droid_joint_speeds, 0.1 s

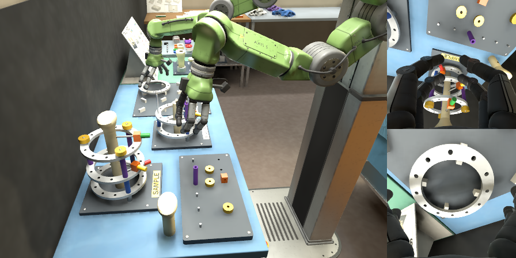R joints 20 34 21 25 23 -85 -55, 624 -402 39, 12 -7 -99, 50 86 0, 126, tips 18 -95 132, 18 95 133, -18 95 133, -18 -95 133. L joints 3 -26 63 77 40 -123 -36, 493 230 169, 25 6 -97, -26 97 -1, 23, tips 18 20 147, 18 -20 147, -18 -19 147, -18 19 147. Torso joints 819. Base. Camera 524 857 564, -6 -84 -54, -100 8 0

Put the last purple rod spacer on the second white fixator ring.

[0.00, 0.00, 0.00, 0.00, 0.00, 0.00, 0.00, 0.00, 0.000, 0.000, 0.000, 0.000, 0.000, 0.000, 0.000, 0.000, 0.000, 0.000, 0.000, 0.000, 0.38, 0.11, -0.39, -0.05, -0.25, 0.56, -0.38, 0.81, 0.000, 0.000, 0.000, 0.000, 0.000, 0.000, 0.000, 0.000, 0.000, 0.000, 0.000, 0.000, 0.000, 0.000, 0.000, 0.00]
